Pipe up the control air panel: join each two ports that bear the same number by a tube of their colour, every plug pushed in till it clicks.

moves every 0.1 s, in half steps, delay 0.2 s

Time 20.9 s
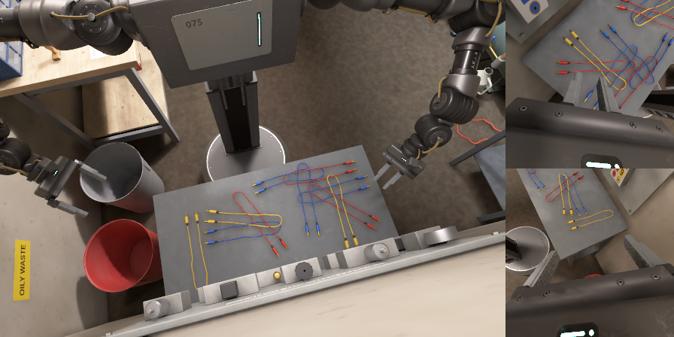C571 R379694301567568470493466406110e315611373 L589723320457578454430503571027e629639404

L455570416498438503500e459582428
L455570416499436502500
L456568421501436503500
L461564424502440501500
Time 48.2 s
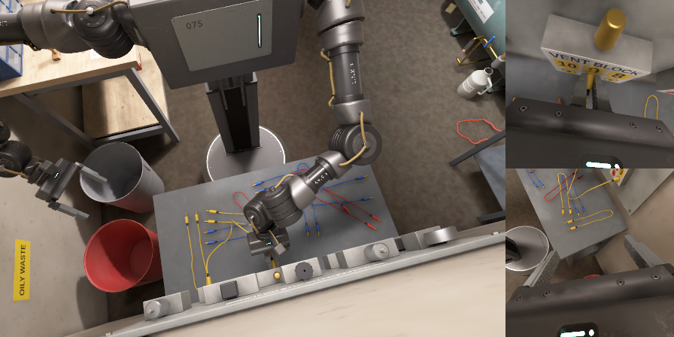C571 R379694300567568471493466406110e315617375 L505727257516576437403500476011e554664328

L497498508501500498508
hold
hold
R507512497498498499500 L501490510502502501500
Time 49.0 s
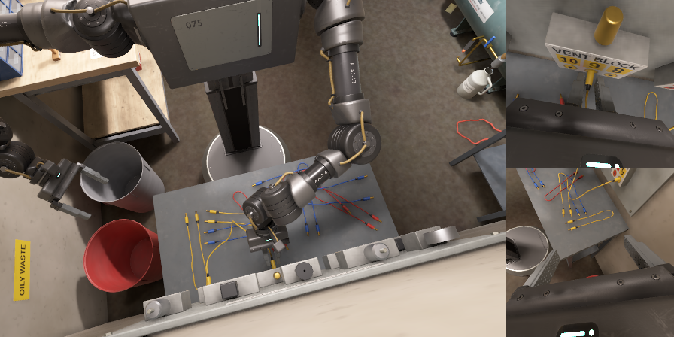C571 R380696300568567471494465406110e315617372 L504725259516577438403501476019e554665329

R560596492499466502460 L584488581496562483500e668464557
R566594498501456506460 L589494579496564483500e678450575
R567594503503450509460 L591494580495564485500e673448598
R566594509505444510460 L588492581493562486500e658456620
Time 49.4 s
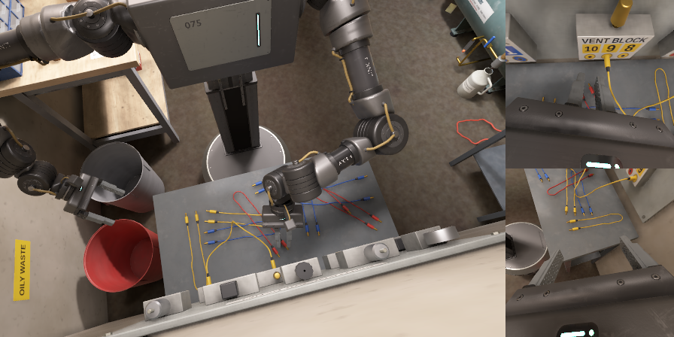C571 R389714297573565480507463407090e318624354 L514719273503574433400509504021e575664336

R563592513504442512462 L587488583492558487500
R563588513502440516500e591548378 L587484583490554489500
R563582513502440518500e605540379 L588482581491548492500
R564574508501438520500e620536382 L589478579492542495500
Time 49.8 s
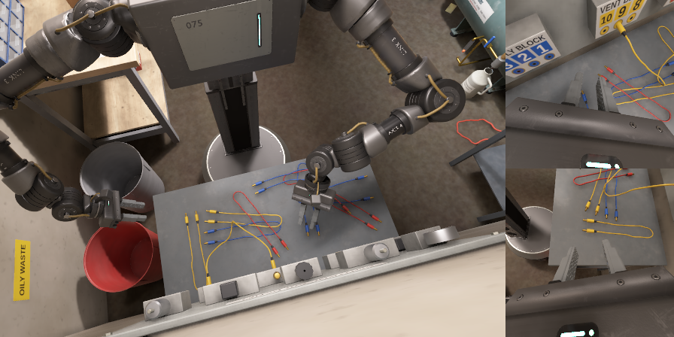C571 R400730297572569504537466414043e330635331 L529718286486573433409518538025e605655356

R560568503501440520500e629532393 L586476580493536496500
R557558497500440519500e639528404 L586474580493532496500
R550548489499438521500e644526417 L585472582494526494500
R545530482499438523500e655518427 L584470581496522495500
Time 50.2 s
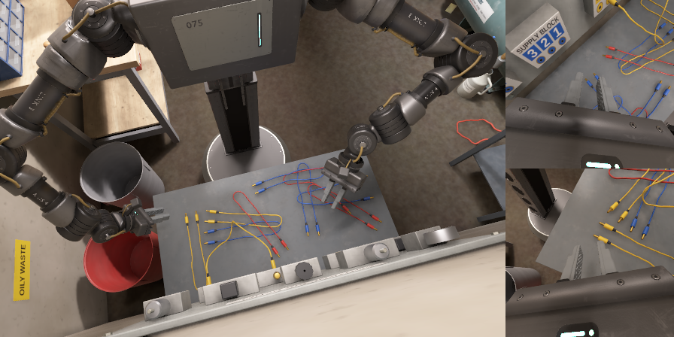C571 R414747300554577535575475439026e351642308 L548714303469570436428526564025e622647382

R541512470500440526500e662508438 L585470582497520498500
R535498461499444528500e659502453 L586470580497518498500
R530500465497446527500e649510473 L589472579497514498500
R520502477496460521500e612512485 L586470580497512498500
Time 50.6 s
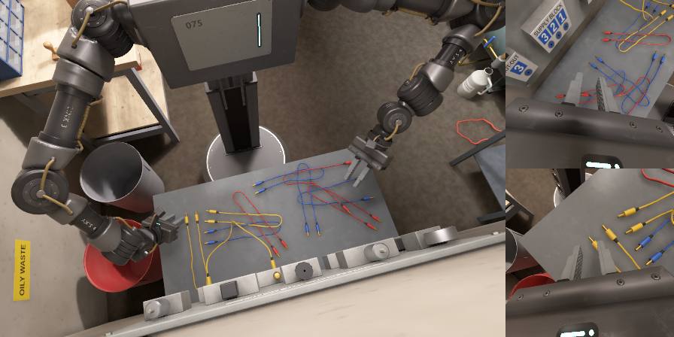C571 R422754297529582550594485470026e380646293 L562709316462569439438530573025e630635405

R509502489498478511500e560508496 L585470579498510499500
L584470581498508499540
L582470579498506499540
L583470578498506499540
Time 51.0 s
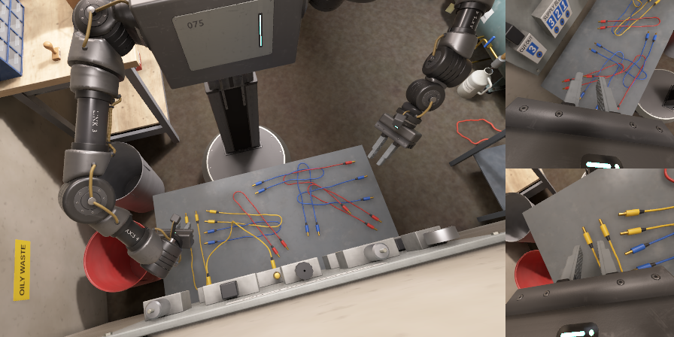C571 R427753291501585553600499500026e402648289 L580704331457568441446532578025e630624426

L584472576500504500540
L576476566500504500540
L562480555498502499540
L541486536498502499527
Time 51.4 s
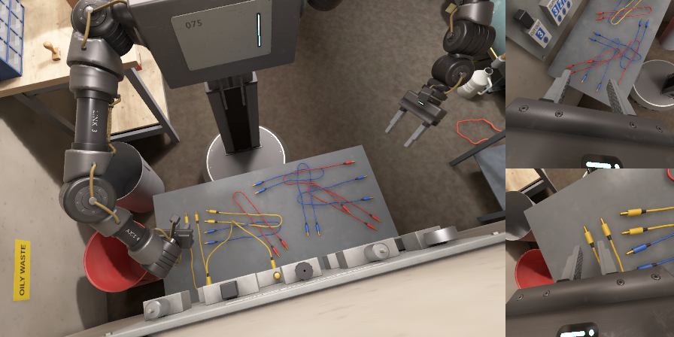C571 R427754291500585553600500501026e402648289 L598697348455568442450534580069e625615442

L519492519
L504498505
hold
hold
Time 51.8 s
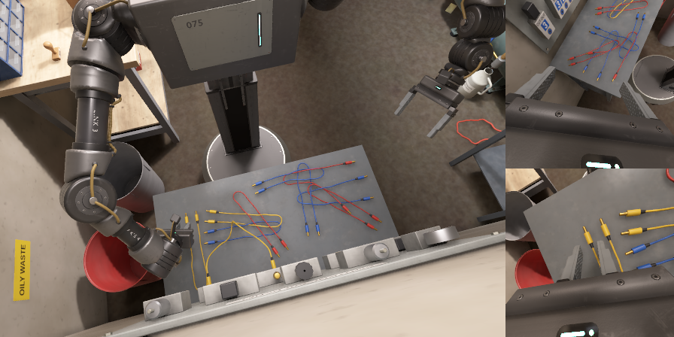C571 R427753291499585553600500501026e402648289 L607694356454568442451535580110e623611448

R498518513
R497536527
R497546534
R499542528
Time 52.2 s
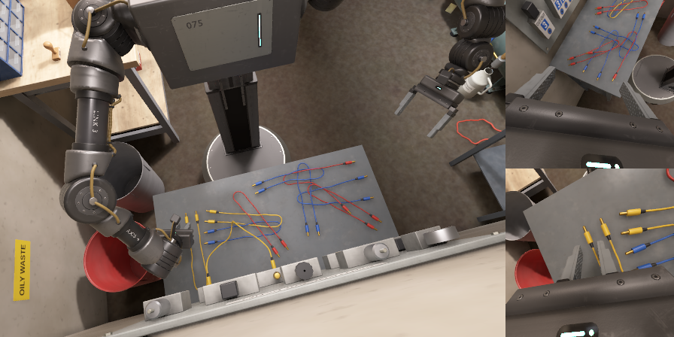C571 R427754291500585553600500501026e402648289 L607694356454568442451535580110e623611448

R500530519
R501518510499502502474
hold
R499502502500500500500
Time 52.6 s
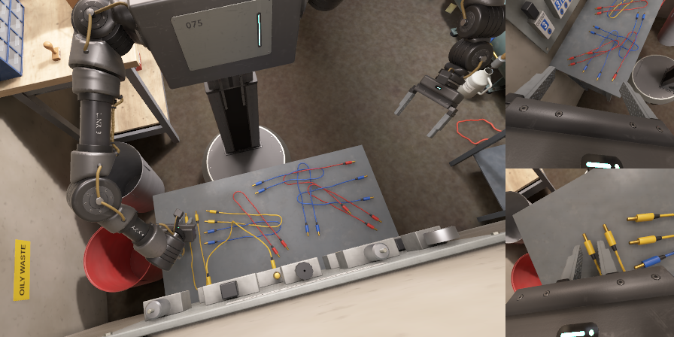C571 R427762296499585553600500501026e402654291 L607694356454568442451535580110e623611448

R500500500
hold
R500500500
R500496500
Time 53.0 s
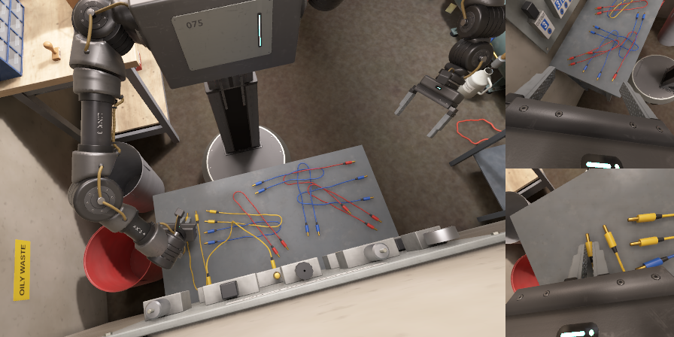C571 R427763297499585553600500501010e402655292 L607694356454568442451535580110e623611448

R501472506500502500500
R507444514500504500500
R525418524501514498500
R545408534504524498500
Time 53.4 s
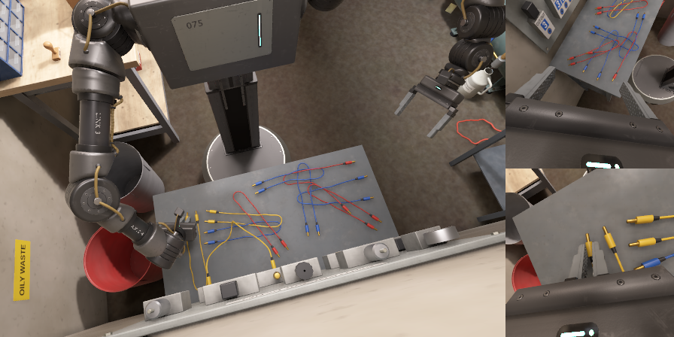C571 R427760298500585553600500500010e401654291 L607694356454568442451535580110e623611448

R561402538505532496500
R568402539506534494500
R571404537506534494500
R571404537506534494500e459470504
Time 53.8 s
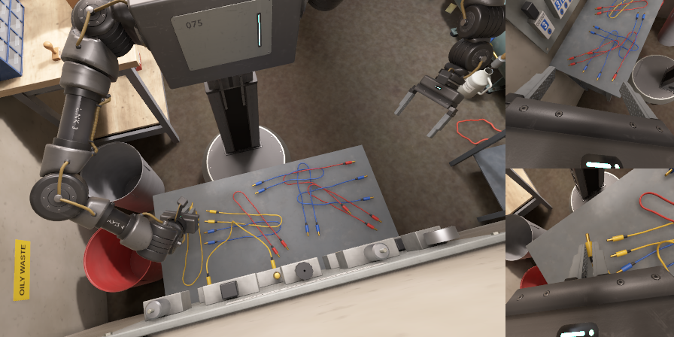C571 R436743304509584553599499485010e389645290 L607694356454568442451535580110e623611448

R574404536504534493500e463472505
R571404537504536493500e469474504
R571406537503536495500
R573404535505534496500
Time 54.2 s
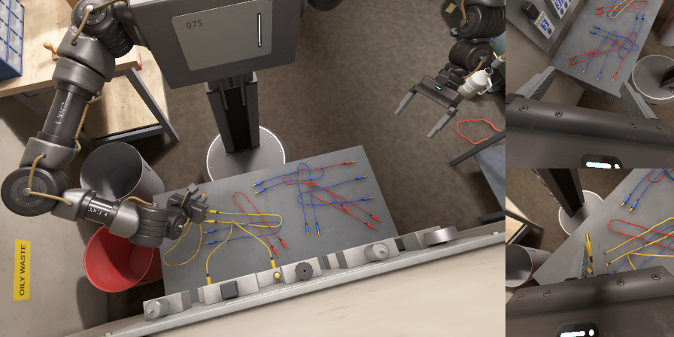C571 R450725310524582551593496463010e381639291 L607694356454568442451535580110e623611448

R574406534506532494500
R574406534506532494500
R575404532505530496500
R573404531505528496500 L497504501502498501500
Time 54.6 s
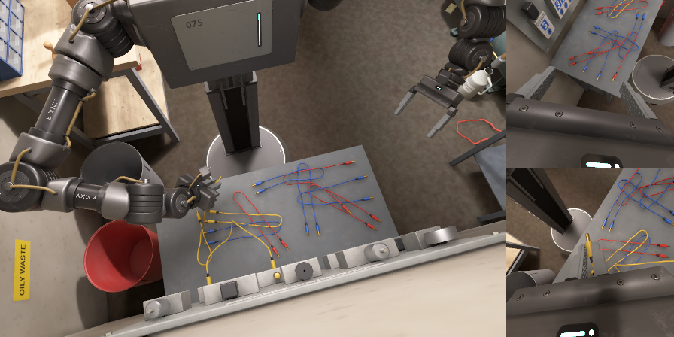C571 R464706317538580546582494443010e378635291 L607694356454568442451535580110e623611448

R572404528507528497500e530462486 L482524495515490503500
R572406528508526495500e539458485 L462548489531480504500
R575404525507524497500 L440570482547470504500
R574404522509524497500 L427586481556466505460
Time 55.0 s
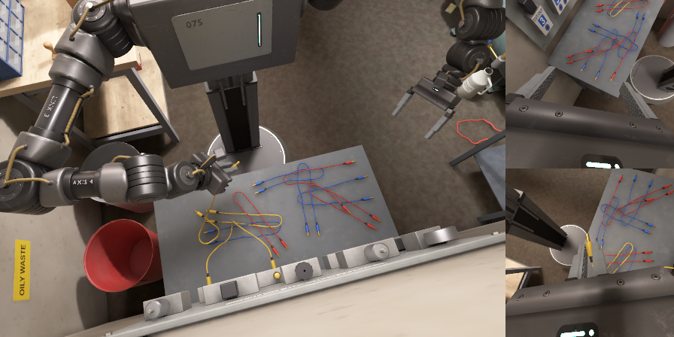C571 R478688323548578541569495428010e382630289 L605697356456570445447529580110e623611447

R574404522509524497500 L420592479559466508460
R574404522509526497500 L417592477561468509460
R572404525508526495500 L413582472558470507460
R571402527509528494500 L408572469556472503461e504582340
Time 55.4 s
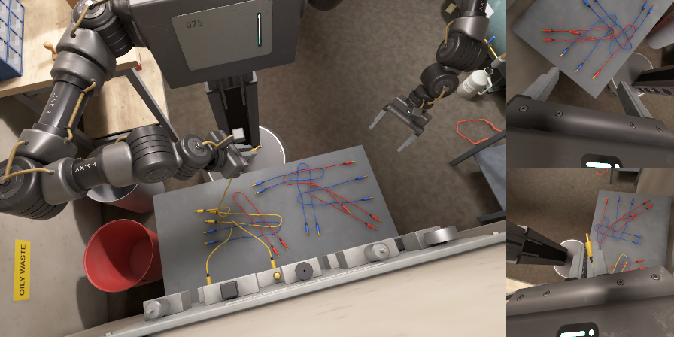C571 R490672326555575537559497419010e392621286 L593711353462584461432503573099e628620433

R570402531507530493500 L400558463553476499500e487578325
R569402533505534492500 L396546459551478495500e471568317
R566402534507536490500 L394534455549480491500
R565404535505536489500e570404524 L395524453545482489500
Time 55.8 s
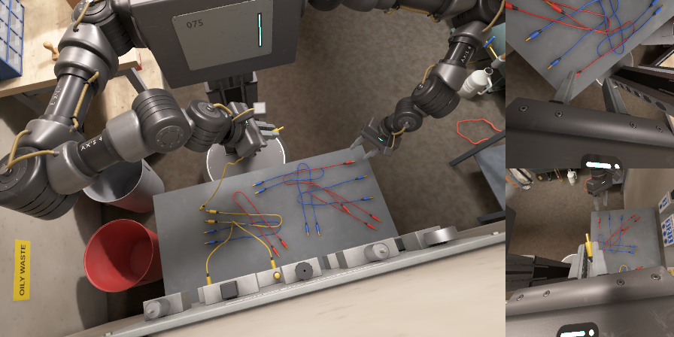C571 R506651332564571528541500409010e404609285 L573726346465593491419475554045e630635404

R564402537503538488500 L392514449543484485500
R561400538502538489500 L390508450544484483500e393512312
R555402533501534491500 L392504454546484480500e377482315
R546404528500530493500 L395500456549482479500e359462325
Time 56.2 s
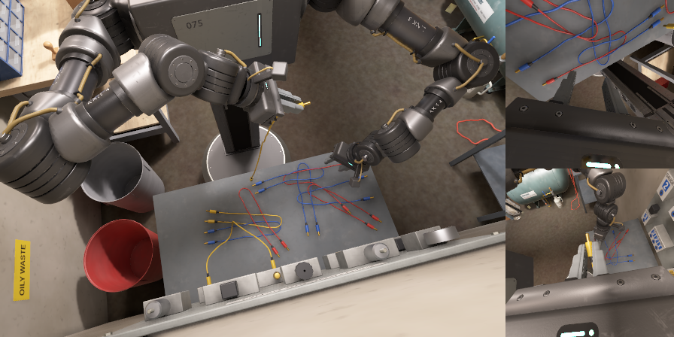C571 R519633338574566513517500401010e418591289 L553731337473595515412469535045e617646369

R532414521500522493500 L400496463553480477500e345460347
R518432512501514496500 L410490473553478477500e341462373
R508460505 L428484489552474474500e353470402
L444480502552472474500e372480433
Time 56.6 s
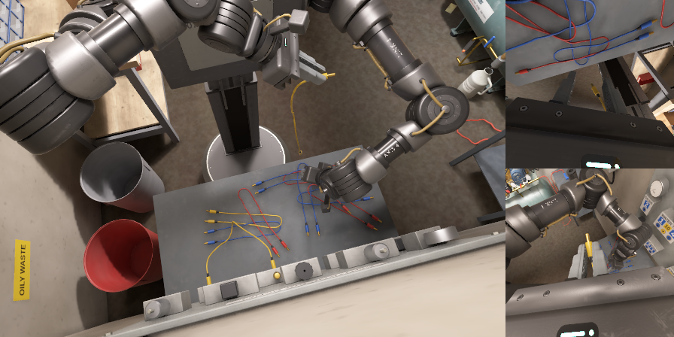C571 R527615343578562499499500400010e428571301 L534731330482588543404474514045e592641336

L454478516554468475500e387496453
L454480520555468478500e392506468
L447482516543474485500e409514479
R499500502 L441488507528482490500
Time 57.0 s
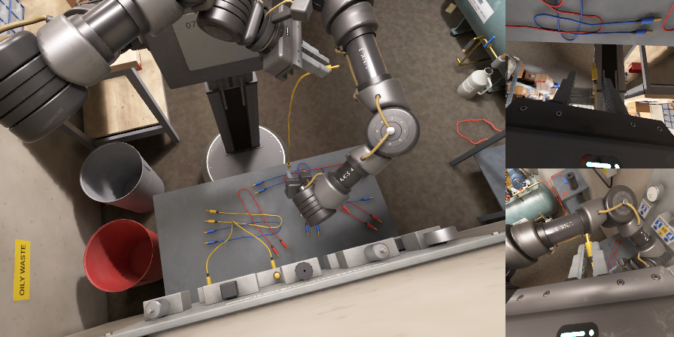C571 R528612344579562498498500400010e429567303 L523727331485571569401491488045e566637322

L456492502515490495500
hold
hold
hold
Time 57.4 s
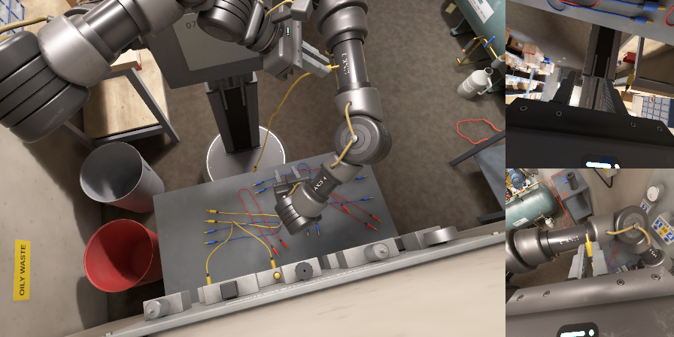C571 R527612344579562498498500400010e429567303 L514725332481559579403501476045e551640319

L502500501
hold
hold
hold
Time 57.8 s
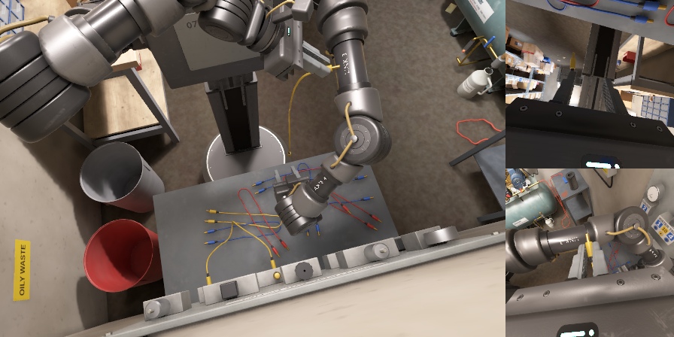C571 R528612344578562498498500400010e429567303 L514725332481559579403500476045e550640319

hold
hold
hold
hold
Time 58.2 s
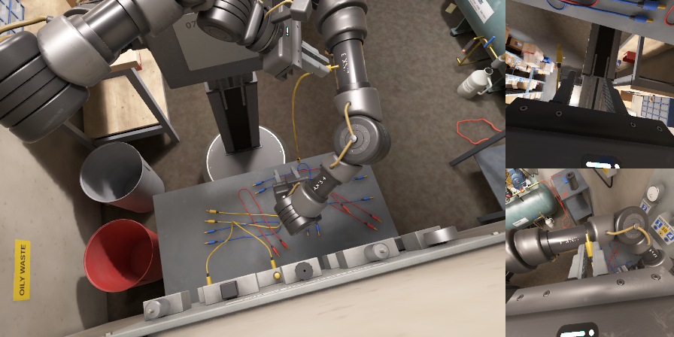C571 R527612344579562498498500400010e429567303 L514725332481559579403500476045e550640319

hold
hold
hold
hold
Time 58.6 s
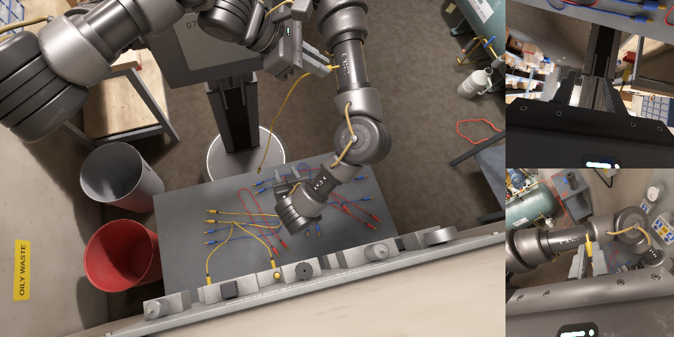C571 R528612344578562498498500400010e429567303 L514725332481559579403500476045e550640319

hold
hold
hold
hold
